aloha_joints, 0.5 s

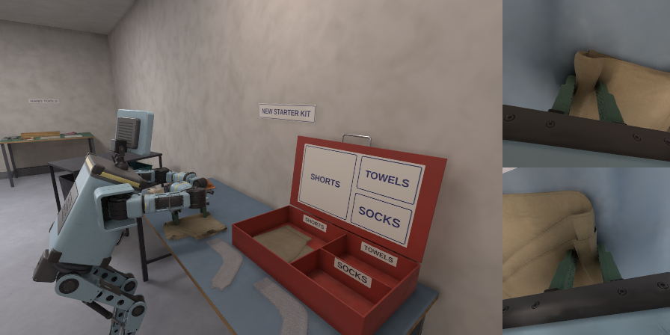R joints 119 16 -98 115 86 -91 99, 379 -40 837, 0 -14 -99, -1 99 -14, 33. L joints 114 4 -89 69 87 -80 -116, 562 -46 838, 0 -14 -99, -1 -99 14, 32. Torso joints 366. Base. Camera -88 -1421 1561, 58 77 -26, 80 -60 1
[1.981, 0.075, -1.560, 1.200, 1.524, -1.404, -2.029, 0.29, 2.070, 0.283, -1.716, 2.009, 1.505, -1.582, 1.726, 0.30, 0.366, 0.000, 0.000, 0.000]

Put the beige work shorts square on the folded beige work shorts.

[1.976, 0.056, -1.556, 1.179, 1.521, -1.395, -2.032, 0.15, 2.066, 0.308, -1.724, 2.023, 1.501, -1.583, 1.717, 0.16, 0.365, 0.000, 0.000, 0.000]
